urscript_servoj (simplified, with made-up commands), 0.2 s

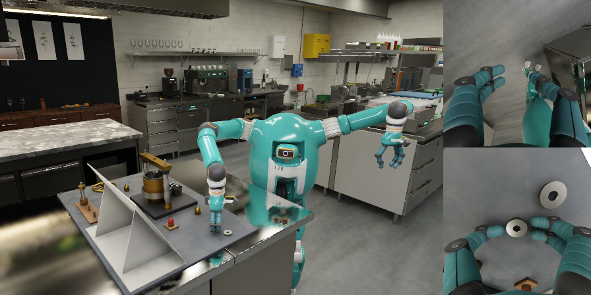R joints 98 55 -105 60 115 -72 18, 583 -330 11, 0 0 -100, 100 1 0, 39, tips 0 -29 129, 12 28 130, -12 27 130. L joints 128 99 -104 109 -65 96 -42, 364 385 217, -1 0 -100, 27 -96 0, 40, tips 0 29 145, 12 -28 146, -12 -28 146. Torso joints 485. Base. Camera 1593 -232 658, -95 -7 -30, -8 100 0
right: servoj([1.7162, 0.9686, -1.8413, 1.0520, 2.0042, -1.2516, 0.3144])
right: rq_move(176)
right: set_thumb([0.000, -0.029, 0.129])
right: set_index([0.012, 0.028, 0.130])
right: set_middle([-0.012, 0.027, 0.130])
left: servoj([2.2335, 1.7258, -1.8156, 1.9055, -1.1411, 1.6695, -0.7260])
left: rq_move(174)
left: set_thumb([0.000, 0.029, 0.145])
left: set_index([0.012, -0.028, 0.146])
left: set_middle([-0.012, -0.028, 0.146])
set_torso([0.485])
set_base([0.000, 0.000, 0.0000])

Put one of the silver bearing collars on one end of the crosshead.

right: servoj([1.7163, 0.9697, -1.8418, 1.0537, 2.0043, -1.2517, 0.3147])
right: rq_move(196)
right: set_thumb([0.000, -0.023, 0.129])
right: set_index([0.012, 0.023, 0.130])
right: set_middle([-0.012, 0.022, 0.130])
left: servoj([2.2356, 1.7270, -1.8141, 1.9068, -1.1409, 1.6713, -0.7247])
